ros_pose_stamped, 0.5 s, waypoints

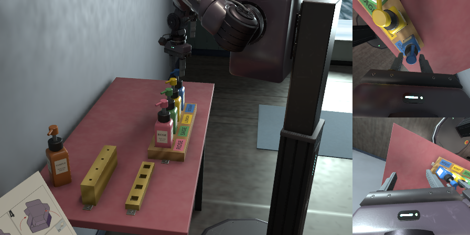R 498 -336 299, 0 0 -100, -74 68 0, 80. L 430 -105 198, 0 0 -100, 95 -31 0, 44. Base. Camera -302 1251 762, 43 -79 -45, -88 -48 1
right_pose: {position: {x: 0.4977, y: -0.3362, z: 0.2989}, orientation: {x: 0.402, y: -0.916, z: 0.000, w: 0.001}}
right_gripper: {position: 0.0804}
left_pose: {position: {x: 0.4297, y: -0.1046, z: 0.1976}, orientation: {x: 0.809, y: 0.587, z: 0.001, w: 0.001}}
left_gripper: {position: 0.0438}
base: {forward: 0.0000, left: 0.0000, turn_left: 0.000}

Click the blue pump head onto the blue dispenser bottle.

right_pose: {position: {x: 0.4978, y: -0.3363, z: 0.2984}, orientation: {x: 0.402, y: -0.916, z: 0.001, w: 0.001}}
left_pose: {position: {x: 0.4400, y: -0.0987, z: 0.2402}, orientation: {x: 0.809, y: 0.587, z: 0.001, w: 0.001}}
base: {forward: 0.0001, left: -0.0002, turn_left: 0.000}
